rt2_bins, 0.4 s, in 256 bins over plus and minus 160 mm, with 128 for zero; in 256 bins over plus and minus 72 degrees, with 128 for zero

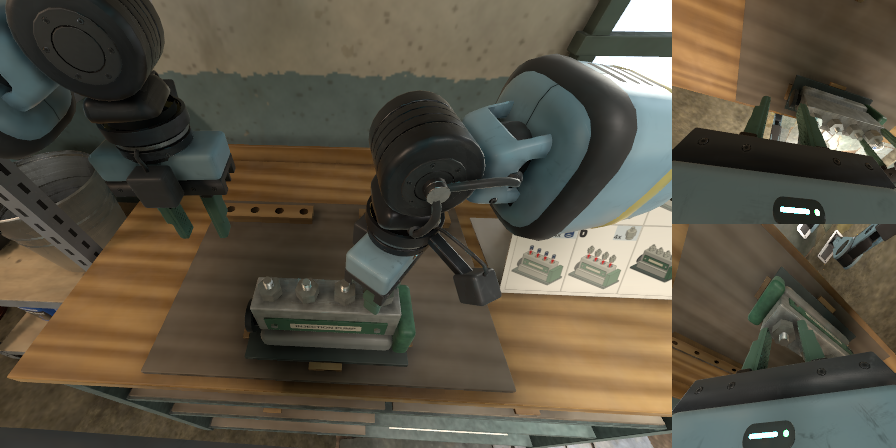R 374 -47 145, 0 0 -100, -79 61 0, 38. L 418 185 209, 1 1 -100, 9 -100 -1, 38. Base. Head 3 48. Camera 195 4 472, 67 4 -74, 6 -100 0

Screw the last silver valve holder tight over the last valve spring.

0 128 128 128 128 128 129 255 128 128 128 128 128 128 168 128 128 128 128 128
